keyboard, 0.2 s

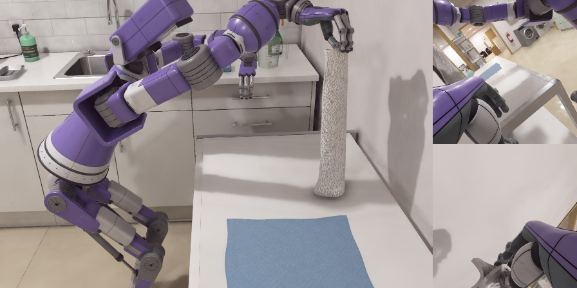R 315 283 1084, 38 79 -48, 59 -60 -53, 1, tips 7 34 124, 25 48 125, 3 52 127, -13 50 123. L 89 599 1621, -3 97 -25, 12 25 96, 45, tips 15 -17 124, 21 -77 125, 4 -77 125, -12 -77 122. Camera 712, -1 45 89, 100 3 0

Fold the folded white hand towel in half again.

R> d3 s2 k1 e1 x1 L> x1
